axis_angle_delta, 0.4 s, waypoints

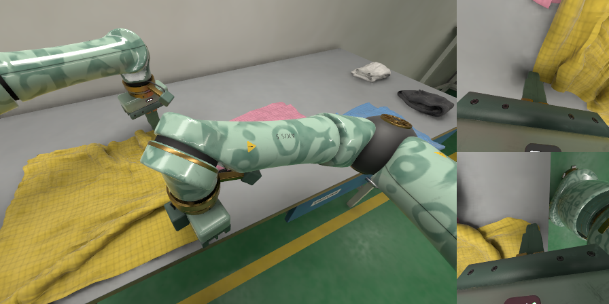R 382 47 158, -1 1 -100, -83 -56 0, 0. L 672 212 158, 6 3 -100, -69 72 -2, 0. Base. Head 0 48. Camera 251 0 515, 67 0 -74, 0 -100 0

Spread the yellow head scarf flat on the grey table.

right position: 0.0 0.0 -0.2; rotation: -0.09 0.98 0.15 0.3
left position: 2.2 -0.1 -0.3; rotation: 0.19 -0.98 0.04 0.3
base: 0.0 0.0 0.0
